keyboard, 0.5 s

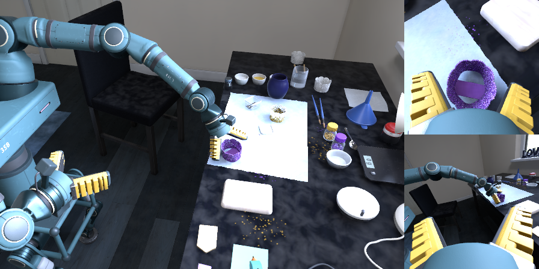R -248 503 515, 43 7 90, 90 7 -43, 87. L 110 725 827, 52 77 -38, -77 22 -60, 87. Camera 758, 1 62 78, 100 -2 0

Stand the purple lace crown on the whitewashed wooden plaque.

R> d35 f22 w37 k1 e3 j2 L> a26 r41 w21
